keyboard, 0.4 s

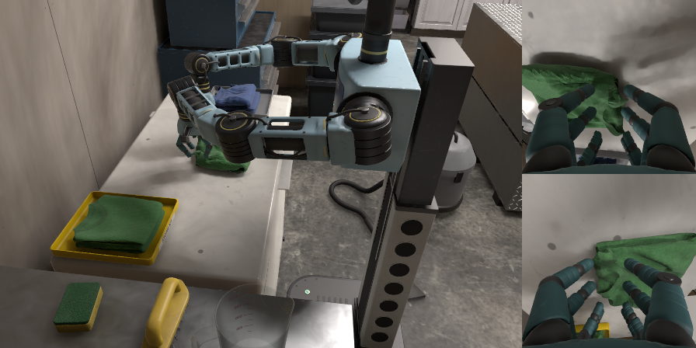R -180 703 1205, 4 98 -21, 99 -7 -13, 40, tips 19 -28 131, 19 28 131, -19 28 131, -19 -28 131. L -187 705 1101, 10 98 19, -99 7 13, 38, tips 18 27 131, 19 -27 131, -19 -26 131, -19 26 131. Base. Camera 764, 1 59 81, 100 -1 0

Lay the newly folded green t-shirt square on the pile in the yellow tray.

R> d1 f23 s1 L> d1 f23 l1
